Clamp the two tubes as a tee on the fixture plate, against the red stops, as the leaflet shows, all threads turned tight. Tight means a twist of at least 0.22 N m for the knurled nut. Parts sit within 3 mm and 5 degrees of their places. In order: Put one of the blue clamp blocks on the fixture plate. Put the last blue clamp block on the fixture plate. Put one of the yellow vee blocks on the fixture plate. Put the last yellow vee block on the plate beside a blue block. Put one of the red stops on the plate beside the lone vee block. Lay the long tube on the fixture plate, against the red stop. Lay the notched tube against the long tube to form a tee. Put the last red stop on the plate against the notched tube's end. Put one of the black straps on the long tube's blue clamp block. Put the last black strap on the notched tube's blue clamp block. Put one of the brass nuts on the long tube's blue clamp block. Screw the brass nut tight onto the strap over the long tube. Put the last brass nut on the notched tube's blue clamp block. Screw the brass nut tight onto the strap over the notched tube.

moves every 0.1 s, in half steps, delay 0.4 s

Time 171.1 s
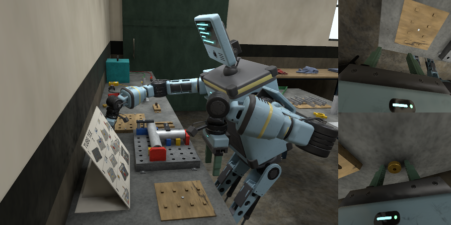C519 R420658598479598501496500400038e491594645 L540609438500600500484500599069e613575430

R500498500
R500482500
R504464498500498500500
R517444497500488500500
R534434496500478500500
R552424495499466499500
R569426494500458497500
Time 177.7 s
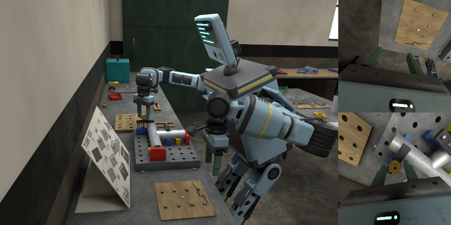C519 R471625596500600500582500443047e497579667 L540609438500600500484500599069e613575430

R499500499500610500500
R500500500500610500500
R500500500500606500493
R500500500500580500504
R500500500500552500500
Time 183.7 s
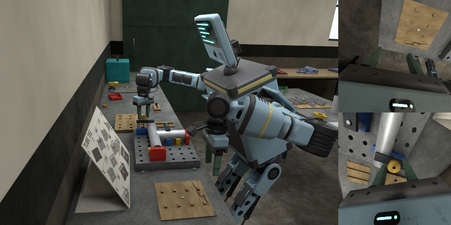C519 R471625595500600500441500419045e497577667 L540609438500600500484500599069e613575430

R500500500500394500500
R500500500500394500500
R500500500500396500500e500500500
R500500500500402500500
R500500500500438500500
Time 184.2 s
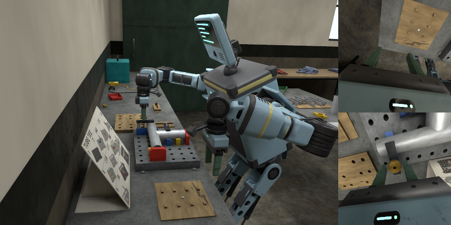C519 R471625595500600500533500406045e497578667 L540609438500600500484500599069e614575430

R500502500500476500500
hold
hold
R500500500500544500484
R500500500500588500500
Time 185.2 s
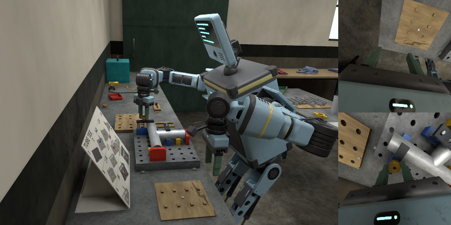C519 R471625595500600500564500423033e497578667 L540609438500600500484500599069e613575430

R500500500500600500500
R500500500500578500500
R500500500500550500500
R500500500500538500500
R500500500501534501500
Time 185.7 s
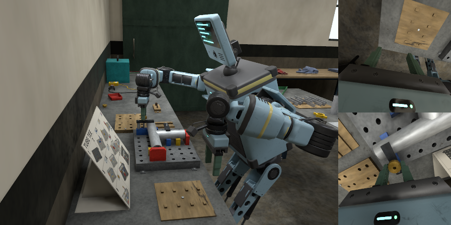C519 R471625595500600500473500404033e497577667 L540609438500600500484500599069e614575430

R500500500501534501500
R499500499500540500500
R499500499500564500500e500492500
R499500499500590500500
R499500499500602500500
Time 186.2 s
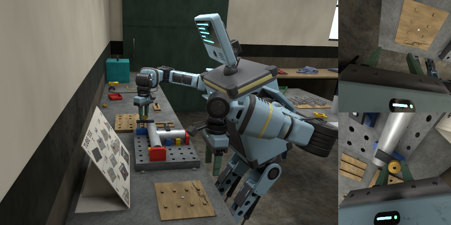C519 R471625595500600500434500425033e497577667 L540609438500600500484500599069e614575430

R499500499500606500500
R499500499500604500500
R499500499500604500500e501492501
R497500500500606500500
R497500500500600500500
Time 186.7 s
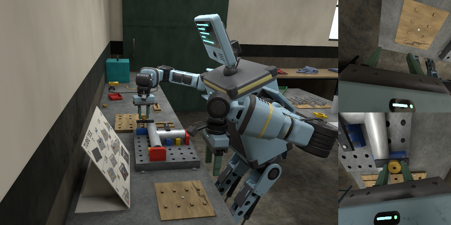C519 R471625595500600500401500488033e497576667 L540609438500600500484500599069e613575430

R497500500501576501500
R497500500501552501500
R497500500500538500500
R497500500500536500500e500492497
R497500500501534501500
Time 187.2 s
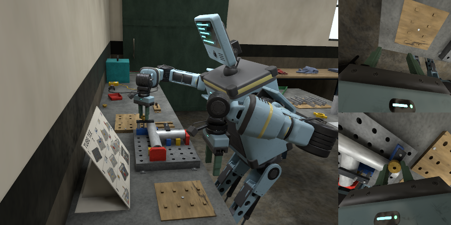C519 R471625595500600499431501572033e497575668 L540609438500600500484500599069e613575430

R497500500501540501500
R497500500501564501500
R497500500501590501500
R497500500501602501500
R496500502501604501500e500492497
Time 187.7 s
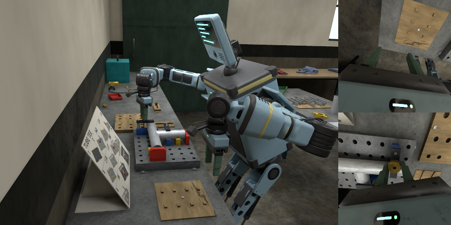C519 R472625595500600500458501591033e497574667 L540609438500600500484500599069e613575430

R496500502500606500500
R496500502501606499500
R496500502503606500500e500490497
R497500503503606500500
R497500503501608501500
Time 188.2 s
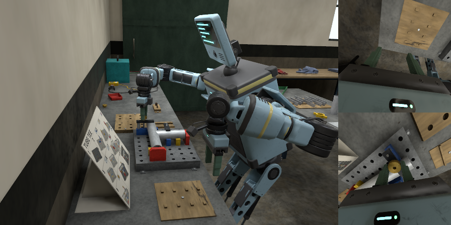C519 R471625595500600499543501590033e497574668 L540609438500600500484500599069e613575430

R497500503500600500500
R499500501500562500500e501488499
hold
hold
R499500501
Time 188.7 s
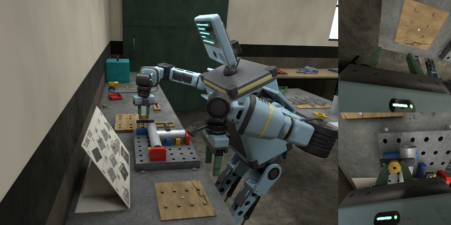C519 R471625595500600499599500515033e497572668 L540609438500600500484500599069e613575430

R499500501500494500512
R499500501500458500500
R499500501500418500500
R500500500500398500500
R500500500500394500500
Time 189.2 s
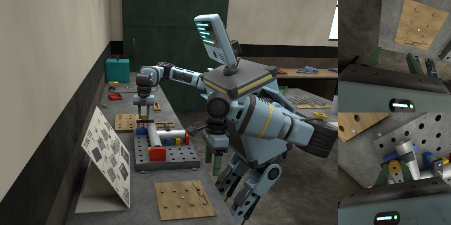C519 R471625595500600499600500496033e498571667 L540609438500600500484500599069e613575430

R500502500500394500500
R500500500500394500500e500500500
R500500500500396500500
R501500499500396500500
R500502500500396500500
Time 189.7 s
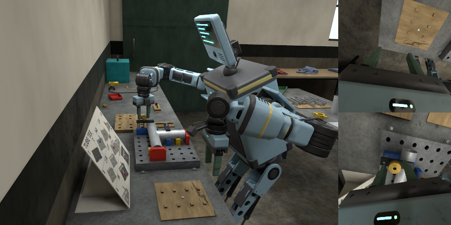C519 R471625595500600500579500561045e497573668 L540609438500600500484500599069e613575430

R500500500500394500500
R500498500499394501500e500502500
R500500500497396500500
R500500500499396499500
R500502500500394500500
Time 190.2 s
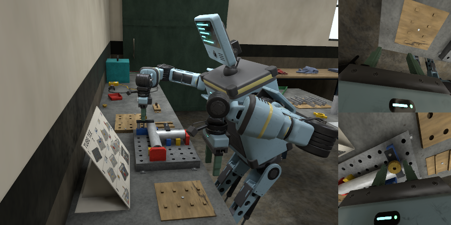C519 R471626595500600500484500599045e497575667 L540609438500600500484500599069e613575430

R499500499500396500500e500498500
R500500500500394500500
R500498500500394500500
R500500500500394500500
R500500500500396500500
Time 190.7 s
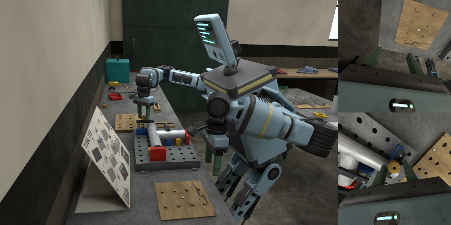C519 R471626595500600500414500551045e497576667 L540609438500600500484500599069e613575430

R500500500499394499500e500500500
R500500500499394499500
R500500500500394500500
R500500500500394500500
R500500500500394500500
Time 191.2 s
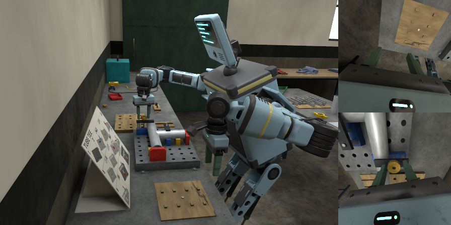C519 R471625595500600500414500449045e497577667 L540609438500600500484500599069e613575430

R500500500500394500500e500500500
R500500500500394500500
R500500500500394500500
R500500500500396500500
R500500500500394500500e500500500
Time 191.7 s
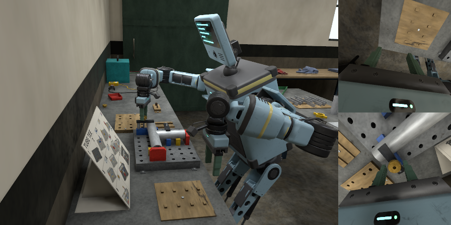C519 R471625595500600500495500400045e497578667 L540609438500600500484500599069e613575430

R500500500499402499500
R500500500500438500500
hold
hold
hold
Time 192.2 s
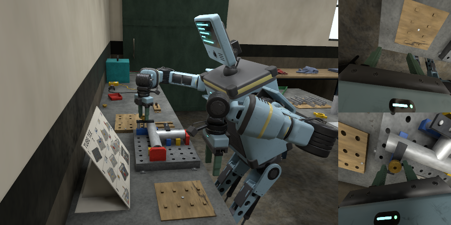C519 R471625595500600500580500440045e497579667 L540609438500600500484500599069e613575430

R500500500500544500483
R500500500500586500500
R500500500500602500500e501492501
R500500500500606500500
R500500500500606500500
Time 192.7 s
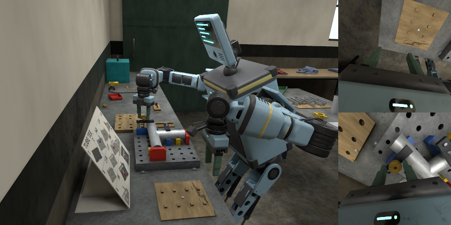C519 R471625595500600500588500452045e497579667 L540609438500600500484500599069e613575430

R500500500500606500493
R500500500500606500500
R500500500500606500504e500494500
R500500500500606500500
R500500500501606501500
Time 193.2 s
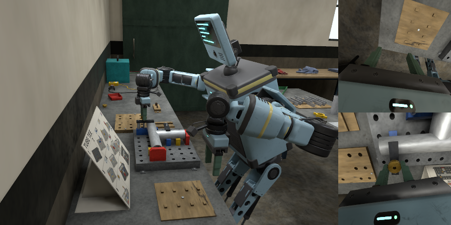C519 R471625595500600500521500402033e497578667 L540609438500600500484500599069e614575430

R500500500501606501500e501492501
R499500499500606500500
R499500499500604500500
R499502499500606500500
R499502499500606500500e501490501
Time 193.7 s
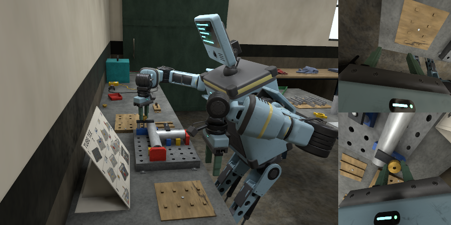C519 R471626595500600500424500435033e497577667 L540609438500600500484500599069e613575430

R499502499501604501500
R497502500501606501500
R497502500500608500500
R497502500500606500500
R497502500501606501500
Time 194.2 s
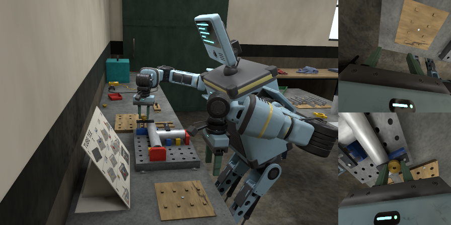C519 R471626595500600500403500526033e497575667 L540609438500600500484500599069e613575430

R497502500501606501500e500490497
R497502500501606501500
R497502500501606501500
R496502502503606500500
R496502502501606499500
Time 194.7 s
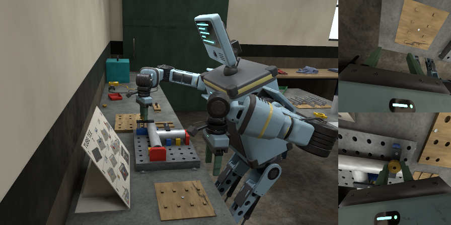C519 R472626595500600499467501594033e497575668 L540609438500600500484500599069e613575430

R496502502503606500500e500492497
R496502502503606500500
R497502503501606501500
R497502503500606500500e501488499
R497502503501598499500
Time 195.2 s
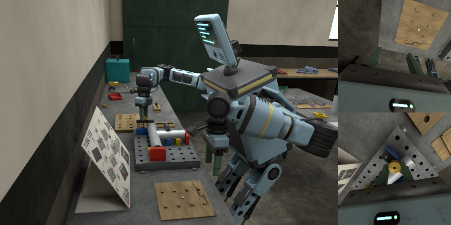C519 R471626595500600499552501585033e497574668 L540609438500600500484500599069e613575430

R499502501501562499500
hold
R499502501500504500500
hold
hold
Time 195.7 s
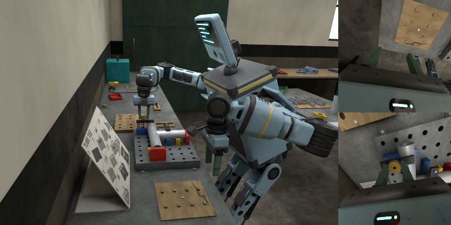C519 R471626595500600499600500501033e498571667 L540609438500600500484500599069e614575430

R499502501500456500512
R499502501500412500500
R497500500500396500500
R500498500500396500500
R501500499500394500500
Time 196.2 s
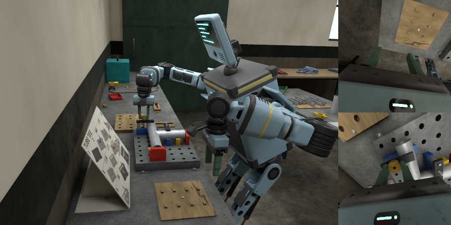C519 R471626595500600499600500496033e498571667 L540609438500600500484500599069e614575430

R501502499500394500500e500498500
R500500500500394500500
R500498500500396500500
R500500500499394499500
R500500500499394499500
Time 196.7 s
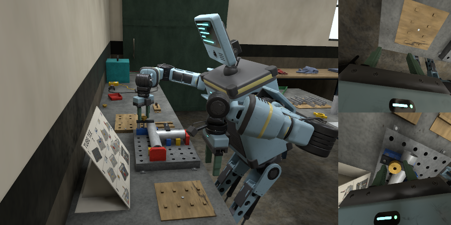C519 R471626595500600500558500582045e497573667 L540609438500600500484500599069e613575430

R500500500499396501500
R500500500499396501500e500500500
R500500500500396500500
R500500500500394500500
R500500500500394500500
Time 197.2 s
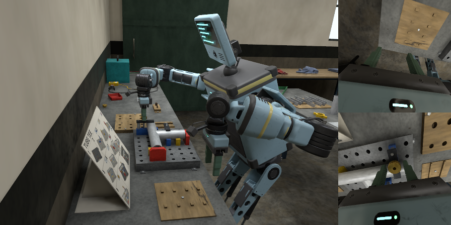C519 R471626595500600500464500593045e497575667 L540609438500600500484500599069e613575430

R500500500499394499500
R500500500499394499500e500500500
R500500500500396500500
R500500500500396500500
R500500500500396500500
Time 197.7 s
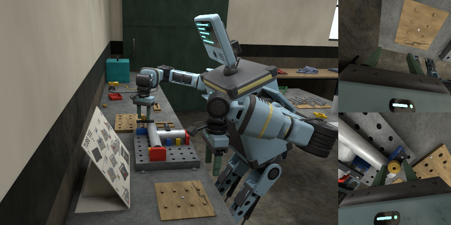C519 R471626595500600500403500523045e497577667 L540609438500600500484500599069e613575430

R500500500500394500500e500500500
R500500500500394500500
R500500500499394499500
R500502500499396499500
R500500500500394500500
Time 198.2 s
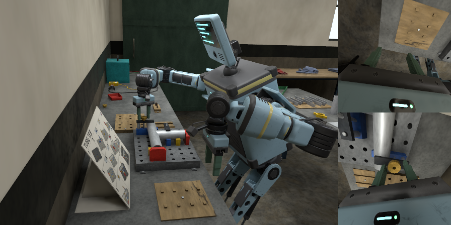C519 R471626595500600500426500433045e497577667 L540609438500600500484500599069e613575430

R500500500500394500500e500498500
R500500500500394500500
R500500500500396500500
R500500500500396500500
R500500500500402500500
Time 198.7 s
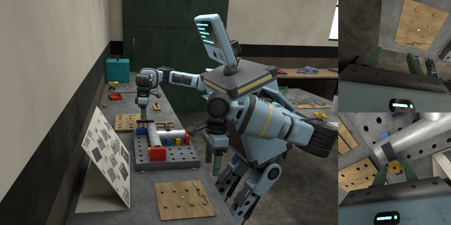C519 R471626595500600500515500401045e497578667 L540609438500600500484500599069e613575430

R500500500500438500500
hold
hold
hold
R500500500500544500483e501492501
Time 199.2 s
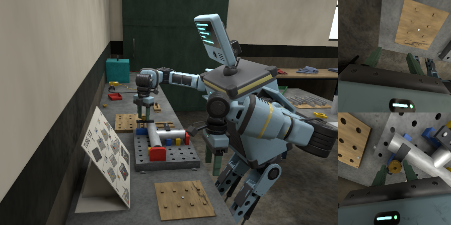C519 R471626596500600500588500452045e496580667 L540609438500600500484500599069e613575430

R500500500500586500500
R500500500500602500500
R499500499500606500500
R499500499500608500500e500492500
R499500501500606500492
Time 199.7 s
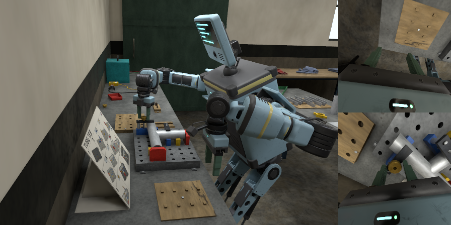C519 R471626595500600500578500437033e497579667 L540609438500600500484500599069e614575430

R499500501500606500500
R500500500501606501500
R499500499501606501500
R499500499500606500500e501490501
R499500501500604500500
